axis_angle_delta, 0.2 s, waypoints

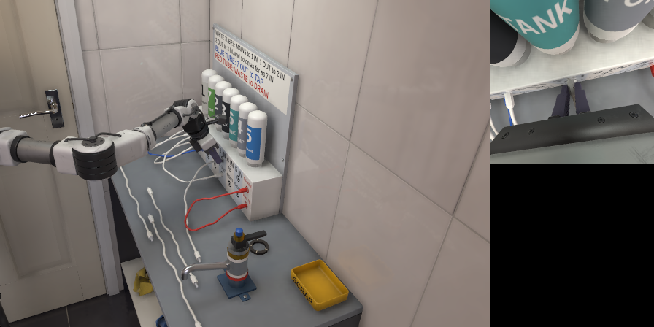R 912 -35 113, 48 0 -88, -1 -100 0, 12. Base. Camera 421 -1169 856, 40 75 -52, 90 -44 5

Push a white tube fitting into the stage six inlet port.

position: -0.3 0.0 -0.1; rotation: -0.01 1.00 -0.03 0.5; gripper: 2.3
base: 0.0 0.0 0.0
